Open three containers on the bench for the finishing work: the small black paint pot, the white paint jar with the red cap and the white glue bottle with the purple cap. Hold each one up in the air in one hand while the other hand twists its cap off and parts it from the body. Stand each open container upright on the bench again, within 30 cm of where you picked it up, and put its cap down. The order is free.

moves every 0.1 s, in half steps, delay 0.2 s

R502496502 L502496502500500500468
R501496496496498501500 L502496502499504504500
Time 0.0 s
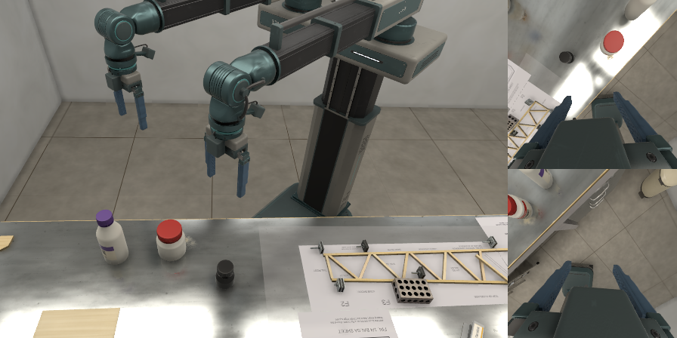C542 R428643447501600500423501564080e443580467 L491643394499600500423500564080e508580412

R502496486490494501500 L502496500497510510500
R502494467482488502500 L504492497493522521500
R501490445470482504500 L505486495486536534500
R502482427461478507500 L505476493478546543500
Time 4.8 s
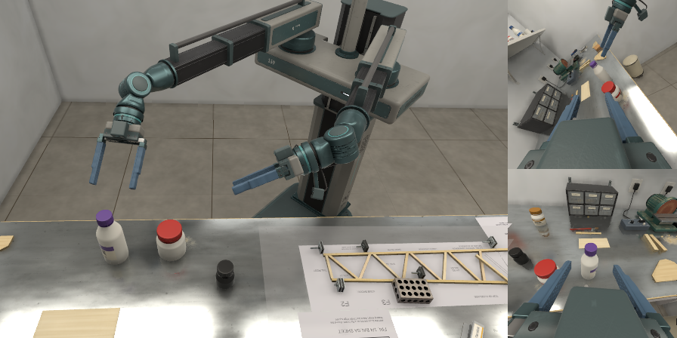C542 R428652395493554416400500508080e448617467 L495640388410535476499554584048e563617426

R500546502e496544499 L500546502e500544498
R501546504e498544498 L502546502e500544498
R503544504e498544500 L502544502e500544498
R502542502e498544500 L502542502e500544498
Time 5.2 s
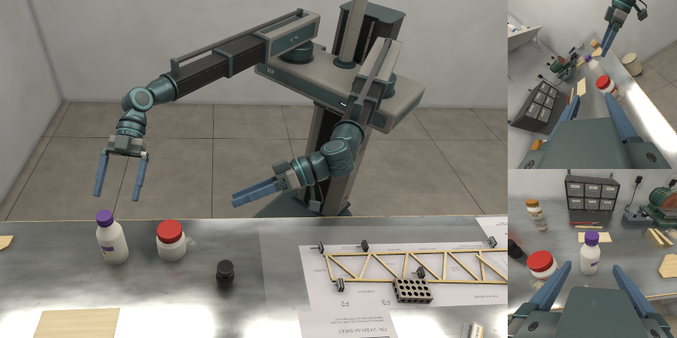C542 R428662395493554416400500508080e448627467 L495650388410536476499554584048e563627426

R500534502e496544503 L500534502e500544500
R500524502e496534503 L500524502e500534500
R500512502e496518501 L500512502e500518498
hold
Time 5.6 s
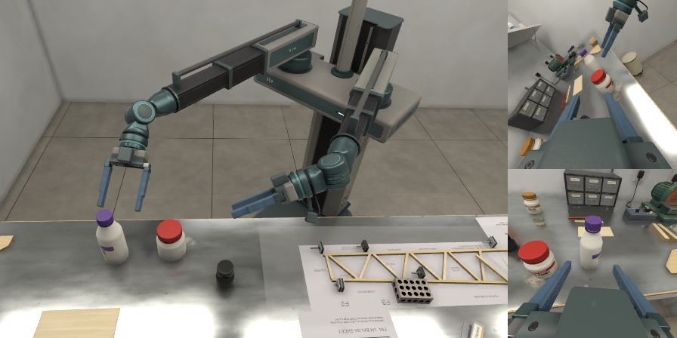C542 R428671395493553415400500509080e448636467 L495659388409534476498554584048e563636426

hold
R503496494 L503496504487506496500
R503500479502500500500 L501496504471512492500
R505504461504500499500 L500496502458516489500
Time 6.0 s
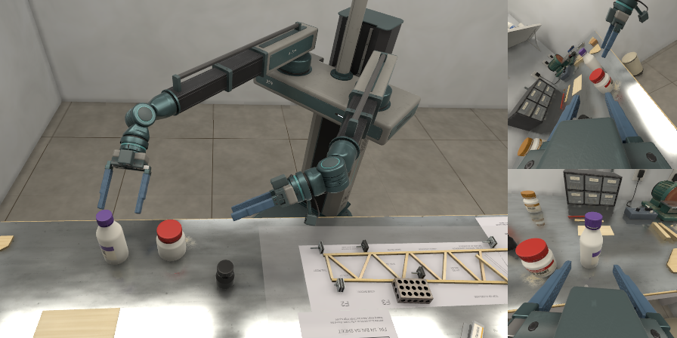C542 R428672395493553415400500508080e448639468 L495660388409534476498555584048e563639426

R503506447504500499500 L500496500452518486500
R500504441504500499500 L502496502454516488500
R497502444 L502496502464512491500
R498500454502500500500 L500496502481508494500
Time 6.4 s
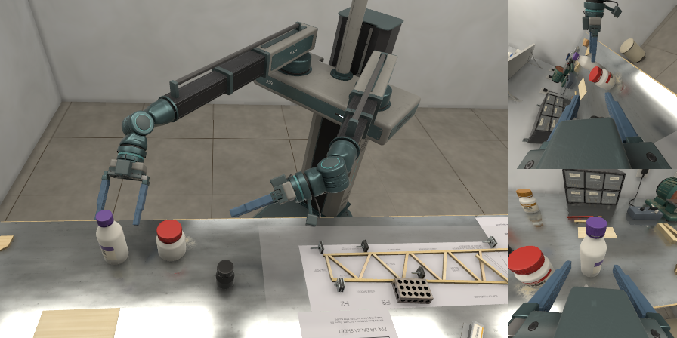C542 R429674385493555417400500508080e448639459 L495660388409534476513578562048e563639426

R497500464 L500496502
R499498478
R500496488500500500500
hold
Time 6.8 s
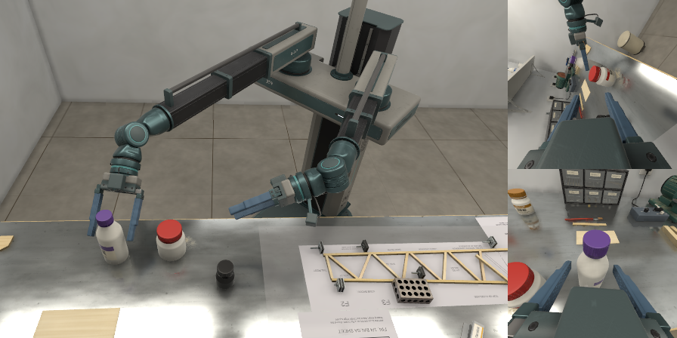C542 R428675375493557418400500508080e446639448 L495660388409534476518584551048e563639426

hold
R500496502500500500460
R500496502500500500460
R500496502500500500460
hold
R502496502500500500460
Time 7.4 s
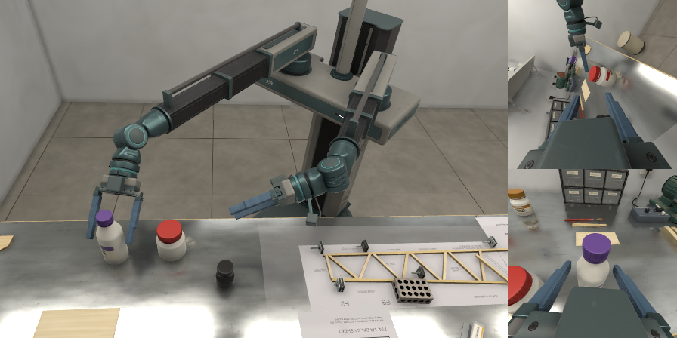C542 R428675374493557418400500508080e446639446 L495660388409534476518584551048e563639426

R502496502500500500460
R502496502500500500490
R500496502500498500490
R500496502500498500490
